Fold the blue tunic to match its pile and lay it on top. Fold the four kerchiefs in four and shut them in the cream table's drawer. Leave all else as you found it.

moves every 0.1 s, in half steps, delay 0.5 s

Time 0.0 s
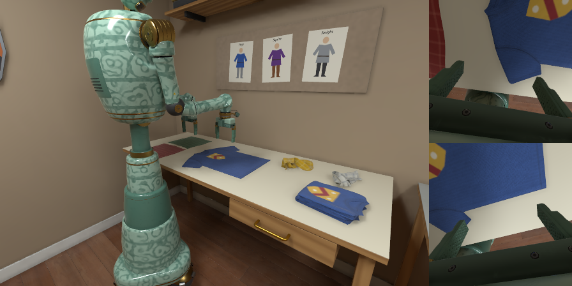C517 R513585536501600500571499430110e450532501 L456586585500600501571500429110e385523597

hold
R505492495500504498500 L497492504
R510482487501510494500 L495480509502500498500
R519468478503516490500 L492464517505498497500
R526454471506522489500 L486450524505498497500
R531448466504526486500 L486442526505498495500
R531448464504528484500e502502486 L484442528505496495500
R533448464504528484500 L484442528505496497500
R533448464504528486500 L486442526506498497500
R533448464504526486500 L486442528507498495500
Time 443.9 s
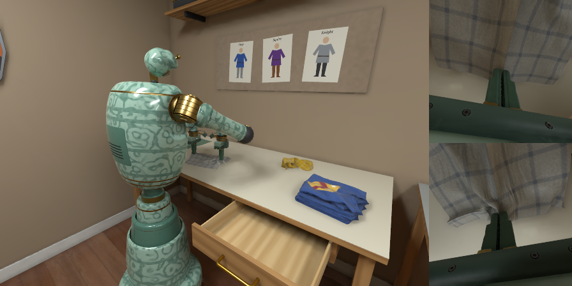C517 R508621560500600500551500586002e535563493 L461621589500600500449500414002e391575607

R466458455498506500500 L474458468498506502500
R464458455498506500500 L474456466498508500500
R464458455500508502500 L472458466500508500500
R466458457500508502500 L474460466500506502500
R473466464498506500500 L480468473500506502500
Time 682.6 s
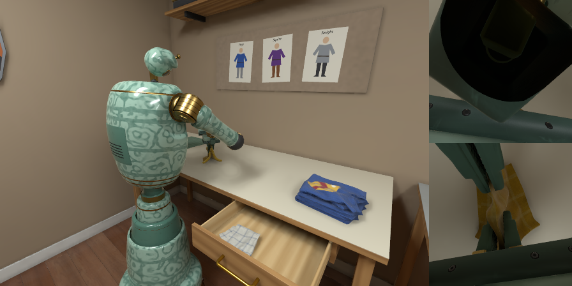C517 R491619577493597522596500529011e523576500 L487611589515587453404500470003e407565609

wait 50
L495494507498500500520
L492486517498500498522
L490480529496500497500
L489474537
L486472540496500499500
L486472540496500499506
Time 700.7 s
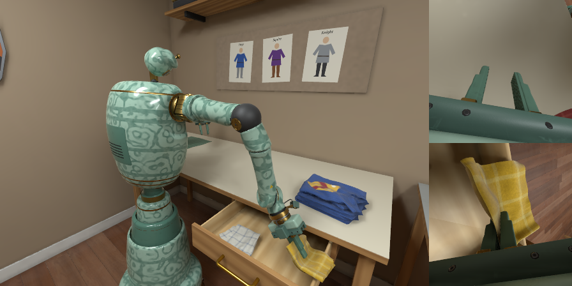C517 R569643385547579459559438448003e522531405 L480596611516584449404500471037e403554615

R473528520
R472526524
R472524524e508524515
R477520519e503520508
R482514512
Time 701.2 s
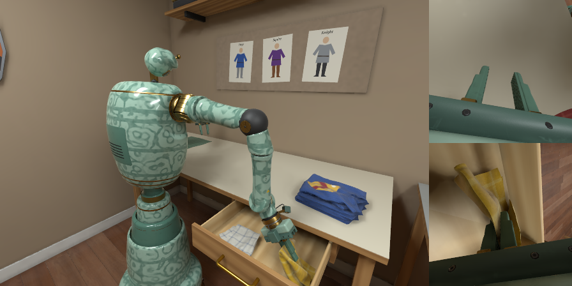C517 R563652390547579459559438449003e530537413 L480596611516585449404500471037e403554615

R491506507
hold
hold
hold
R500500498500500500506
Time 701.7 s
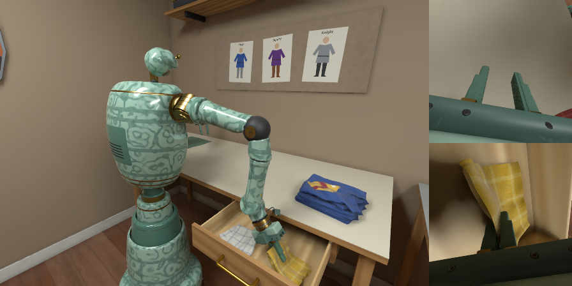C517 R557658395546579459560438449003e532543417 L480596611516584449404500471037e403554615

hold
R500498500
hold
R500500500500500500508
hold
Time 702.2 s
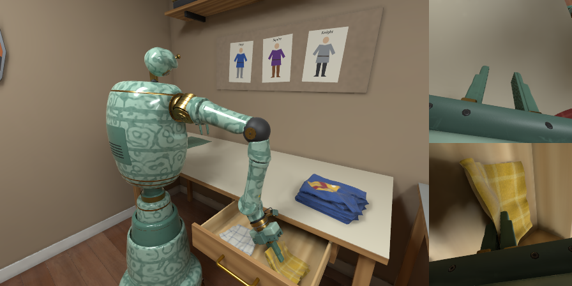C517 R556659396546579459560438449008e532543417 L480596611516584449404500471037e403554615

hold
hold
R491496507
R482494516
R470492524
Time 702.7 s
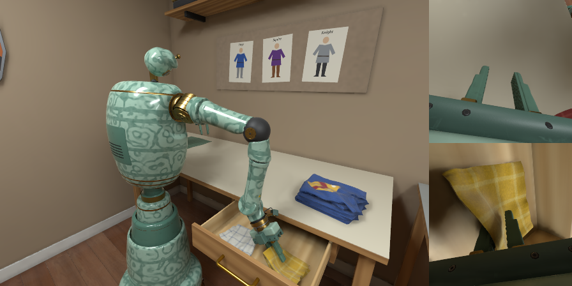C517 R556659396546579459560438449016e532544417 L480596611516584449404500471037e403554615

R463492531502502500500
R461492535
R461490533500500500504
R470480526502500500500
R480470515504500503505
R487460506505500507500
